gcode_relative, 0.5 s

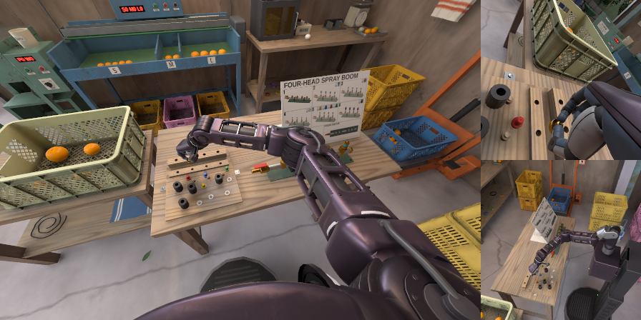R 526 118 83, 1 0 -100, 52 86 0, 0, tips 15 30 90, 16 47 92, 6 38 53, -8 34 48, -18 35 43. Base. Head -9 52. Camera 126 -13 566, 61 -10 -79, -16 -99 0

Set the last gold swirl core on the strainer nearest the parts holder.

G91 G1 X-14.8 Y-118.0 Z13.8 A0.0 B0.0 C0.0 S0.0
M100 (ring) 0.1 0.8 -0.9
